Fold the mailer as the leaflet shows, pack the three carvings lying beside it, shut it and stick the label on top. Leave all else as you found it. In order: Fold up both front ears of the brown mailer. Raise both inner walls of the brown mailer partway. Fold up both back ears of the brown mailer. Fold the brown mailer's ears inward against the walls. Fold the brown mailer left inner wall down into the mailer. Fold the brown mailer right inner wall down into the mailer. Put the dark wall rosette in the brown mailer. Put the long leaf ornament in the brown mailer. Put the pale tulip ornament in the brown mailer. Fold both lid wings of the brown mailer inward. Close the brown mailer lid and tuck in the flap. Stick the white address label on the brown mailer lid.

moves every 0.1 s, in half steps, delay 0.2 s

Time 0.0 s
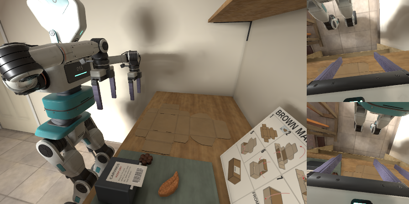C524 R446574419500600500522500598128e414513351 L472593489500600500522500598128e456537562

hold
R500494500 L500494500
R500480500e500482500 L500480500e500482500
R500464500e500464500 L500464500e500464500
R500454500e500456500 L500454500e500456500
R500454500e500456500 L500452500e500456500
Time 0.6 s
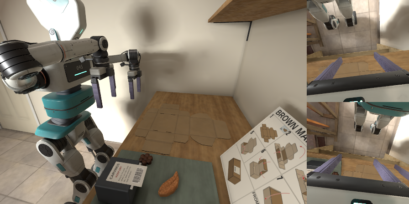C524 R446571419500600500522500598128e414512351 L472590489500600500522500598128e456536562

R500456500e500456500 L500456500e500456500
R500466500e501460498 L500468500e500460500
R500484500e501478498 L500486500e499478502
L500498500
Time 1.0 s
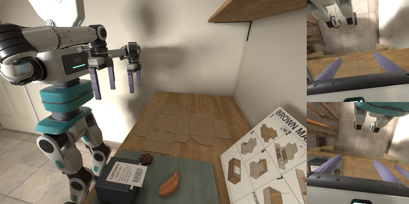C524 R446561419500600500522500598128e414502351 L472580489500600500522500598128e456526561

hold
hold
hold
hold
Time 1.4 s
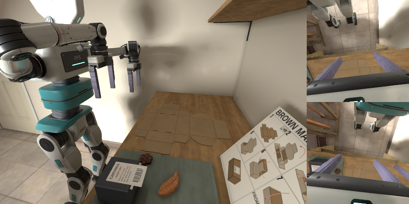C524 R446560419500600500522500598128e414499351 L472579489500600500522500598128e456523562

B507500502
B521500505
B536500508
B547500511
B551501512
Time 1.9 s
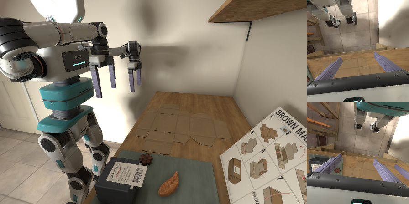C524 R449559419501600500521500598128e419499351 L475579489501600500521500598128e459523561

B547501511
B535500508
B519500505
hold
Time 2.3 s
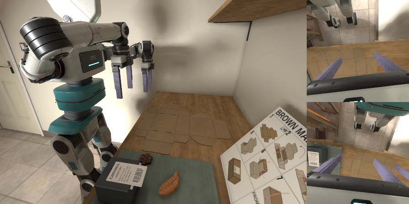C524 R472560417500600500518500598128e443499348 L496579488500600500518500598128e477523560

hold
hold
hold
hold
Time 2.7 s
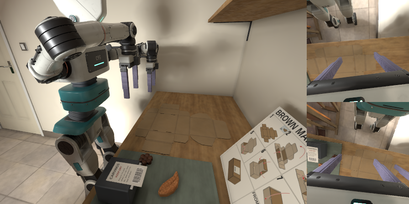C524 R477560417500600500517500599128e449499348 L500579488500600500517500599128e481523560

hold
hold
R507506500502536492475 L505498503502536492475
R513512498504570486460 L510496503504570486460
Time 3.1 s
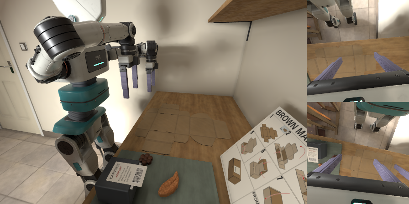C524 R477560417500600500517500599128e449499348 L500579488500600500517500599128e480523560

R514512496505582484460 L510494503505582484460
R516512496506584482460e484482495 L512496503506582482460
R516512496506584482500e488478500 L512496503506582482460
R515512495506582485460e494482506 L511496502506582485460
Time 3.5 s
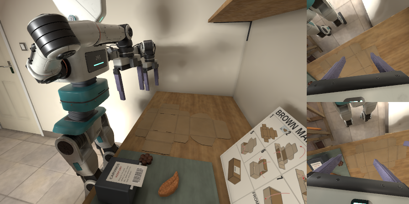C524 R480562417510599500562494578123e447498347 L502578489510599500562493578091e480523561

R512518495509582489460e499488506 L511500502509584489460
R512524495512584491460 L510508503512584491465
R512530495513584494460 L508512502513582494500
R509534496516584496460 L505514503516582496500e495500509
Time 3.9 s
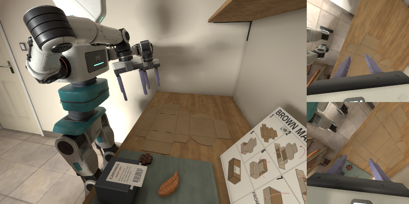C524 R483566416520598496595482526088e445494347 L504578490519598496595482526049e477524565

R509534496518584497476 L507516504516584496500e496498502
R511534497516582496500 L507518504516584496500e496500502
R511536497517582499500 L507520504515584498500
R508540498518584501500 L507522504512584500500
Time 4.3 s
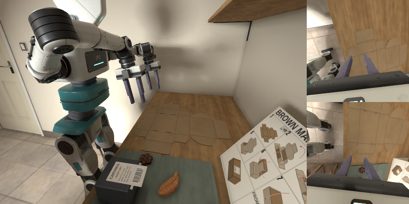C524 R485573415520598495590480462048e446495348 L506582490520598495591480463045e476524566

R506546497518584506500e511514504 L503528502510584503500
R506550497516582512500 L502534501508584507500
R505554499517582515500 L502536504507584511500
R506554501518582513500 L502536504506584510500
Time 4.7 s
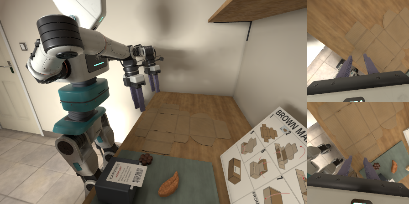C524 R487583414514599496550490414046e449498349 L507587491515599492550486415045e475526568

R506552501518582513500 L501536503506584510500
R507548500516576512500e502524492 L500534504506578510500
R505530499509546508500e500514493 L501522503503548506500
R502510501503516502500 L502506501502516501500
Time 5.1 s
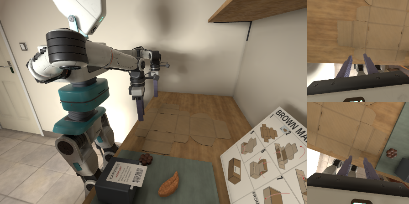C524 R488594414503600505490505401046e451505348 L507595492501600492491492401045e476530566

hold
hold
R500542500 L499544497e499508502
R500588500 L499588495
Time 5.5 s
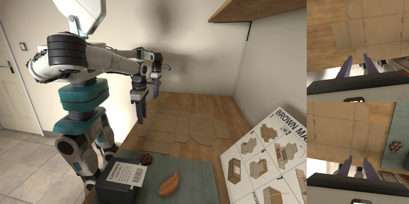C524 R489597414502600507476507403046e451507347 L507597492498600493477493403045e477531565

R500606500 L500606496
R500596500 L501598498
R497566501e514532511 L498566499
R500532500e508512507 L498532499
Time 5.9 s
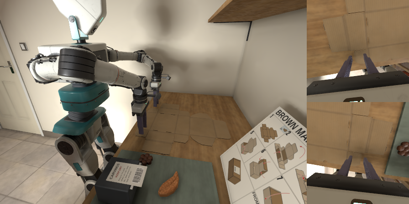C524 R489615414501600507477507403046e455515349 L507615491498600493477493403045e477536564

R500510500e502500504 L500510500
Re500506500
hold
hold
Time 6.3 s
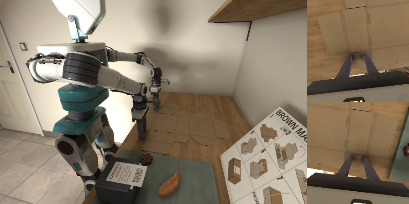C524 R489620414502600506477507403045e457519351 L507620491499600494477494403045e477540563

R502506508 L498504492497502501500
R501502517 L498502485
R504500521 L495500481
R504500516 L497500482
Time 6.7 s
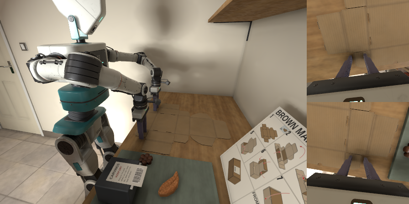C524 R489620415502600505477505403047e457519351 L507621491499600495477495403047e478540562

L497498489
R502496508 L498496492
R500490507 L498490492
R502482508 L498482492
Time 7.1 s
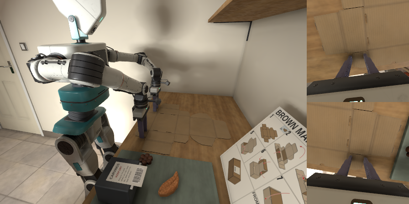C524 R489620417501600506477506403047e459519353 L507621489499600494477494403047e479540561

R501474510505500499500 L496474491493500500500
R503468511510500499500 L497470489490500501500
R504466514511500497500 L496468486489500503500
R504466516512500495500 L497466482489500503500
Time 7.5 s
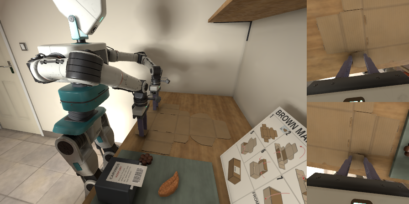C524 R489617417502600507476507403047e458518352 L506617489499600492477492403047e478539562

R504468521514500496500 L495468481489502503500
R504476516513500498500 L496476484489502503500
R499494497511498497500 L501494503489500503500
R494514475511500497500 L506514525487500502500
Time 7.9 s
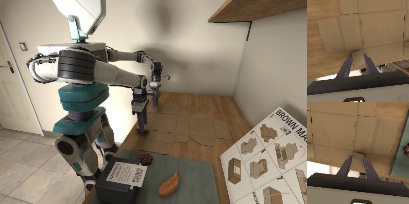C524 R490610419504599514476515404047e455516348 L506610486497599486477486404046e477537564

R491538472510500499500e473520468 L506538529489500503500
R496552479510500499500 L504552521491500504500
R500538493508500498500 L502538508492500502500
R501516503 L499516497
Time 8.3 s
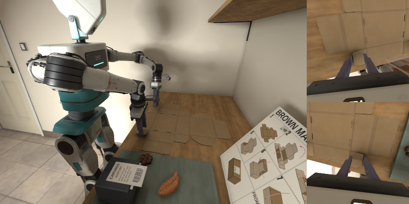C524 R488615415505597522477522405046e450519342 L507616490495597478477478405045e473539569

R502502508504500498500 L498502492496500500500
R502500513505500499500 L496500486495500501500
R502492515513500498500 L498492485489500503500
R504482514516500496500 L498482485484500504500
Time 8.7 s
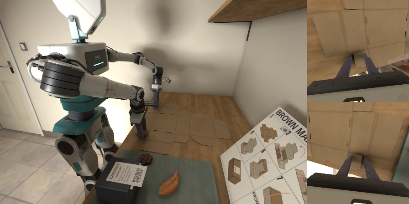C524 R489619416507596526478526406046e448522341 L507619490494597475477474406046e471541570

R505468512517500494500 L496468486481500505500
R503458518518500497500 L494458483481500505500
R506456525515500498500 L494456475484500504500
R508456530514500496500 L493458468486500504500e501488503
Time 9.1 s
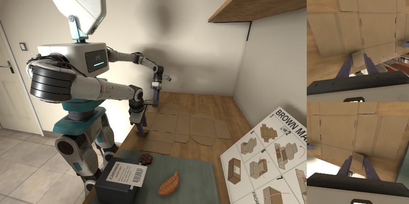C524 R489614419509593536478538410046e444523337 L506614487491593463478462410046e469541572

R509464540514500496500 L491466460487500502500
R511478548511500497500 L488476453490500501500
R512492551507500500500e530496525 L487490451492500502500
R513502549505500499500 L489502452
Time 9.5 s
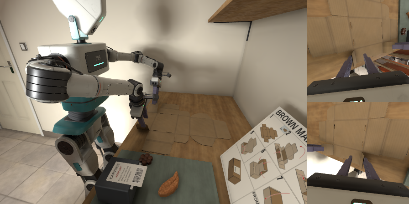C524 R491605426511588546479547414046e443523336 L504606480489588454479453414046e469539573

R512512547 L489512452497500501500
R511520544 L490520454
R509528540 L491528460
R507534535 L493534465
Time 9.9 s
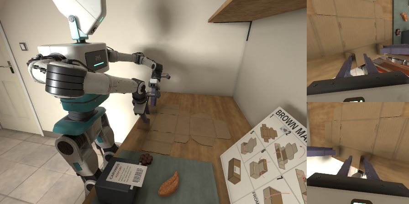C524 R494606437512587548480550416046e449523342 L501606469488587452479450416045e473541568

R505534524 L494536475
R504532514 L496532486
R502524508 L499524495
R502516504 L499516497
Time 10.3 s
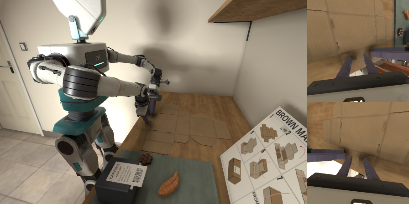C524 R495613443512587548480550416046e455526348 L500613462489587452479450416045e476545563

R501512503 L499512497
R501508503499500502500 L499508497
R499490497494500503500 L501490503507500500500e509486493
R498470492486500504500 L501472510515500498500e515472490
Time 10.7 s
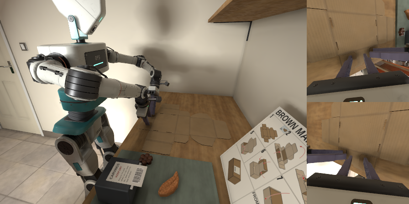C524 R495615444512587548480549415045e456528349 L500615462489587452479451416045e476546562

R494458475479500504500 L506458525522500494500e516460493
R489458459473500507500 L509456540527500493500
R489464444462500510500 L514464555537500492500
R487472439457500509500 L514474562543500491500
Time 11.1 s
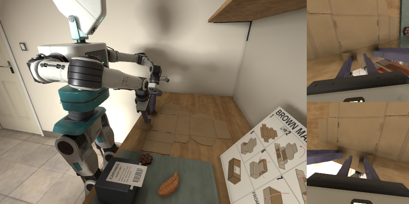C524 R494609440509593536478537410046e458521351 L501609466492593464478463410045e479541560

R491484460473500507500e508460526 L511484541529500494500
R495496485491500504500e503482511 L504494514
R499500497e503498506
hold
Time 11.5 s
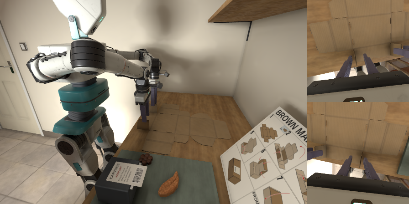C524 R492604430504599514476514404046e460511357 L503604476497599486477486404045e483533557

L500500500
hold
hold
R511486478497500501500 L520486514503500499500
R525468450493500500500 L545466534505500499500
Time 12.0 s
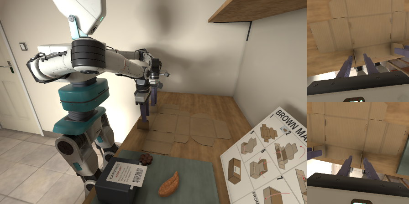C524 R492604430503599514477514404046e460510357 L503604476497599487477486404045e483533556

R531474423492500502500 L560474552508500498500
R529498408492500502500 L566498569508500498500
R529524401495500501500 L567522575505500499500
R528538405 L567538572
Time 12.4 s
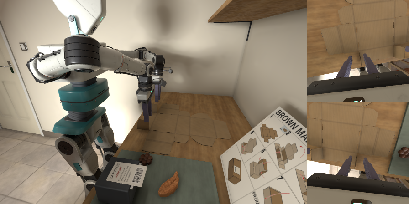C524 R496599420502599510477510403046e457509353 L511599482498599490477490403045e482531558

R527544407 L566546569
R529546408 L564546568e493512508
R524556421 L556556559e497514501
R517570440 L543570544e501520494
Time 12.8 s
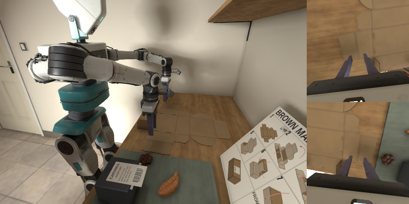C524 R502606399502600508477508403046e451514344 L526606498498600492477492403045e480533561

R511560465 L524560526
R505534487498500499500 L508534510
R501514498 L502514501
R498506499
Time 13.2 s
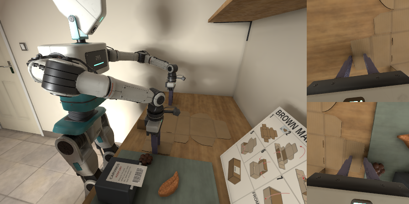C524 R506619385501600508477508403046e449522341 L536619508498600492476492403045e480537560

hold
hold
R499504509 L498502492
R500500519 L498500485
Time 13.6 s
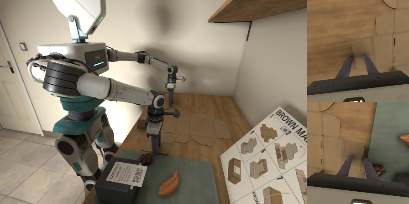C524 R507620385502600507477507403045e449522342 L536620509499600493476493403045e480538560

R501500522 L496500479
R502500515 L496500484
R501498510 L497498489
R501494510 L497494489
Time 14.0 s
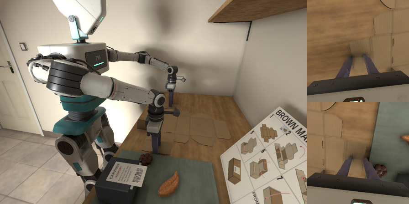C524 R507620387502600506477506403047e450522343 L536620507498600493477493403046e481538559

R501488510 L497488489
R503480511e501486503 L497480489
R504472514505500499500 L496474486495500501500
R502466515511500497500 L498468485492500502500
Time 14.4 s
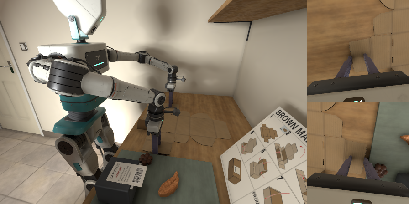C524 R507620387501600506477506403047e451522343 L536620507499600494477494403047e481537559

R504462521514500496500 L495462481489502503500
R505462524513500498500 L494462475486502504500
R506464525511500497500 L494468475486500504500
R505468526512500495500 L492472474487500502500
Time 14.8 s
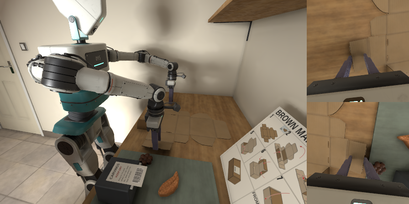C524 R507613389502599510476510403047e448519341 L535613506498600491477491403047e480536560

R506470529514500496500 L492470470486500504500
R507470535516498496500 L491470464484502504500
R509472540519498495500 L491472460481502505500e499492502
R507476535521500496500 L491478464481500505500
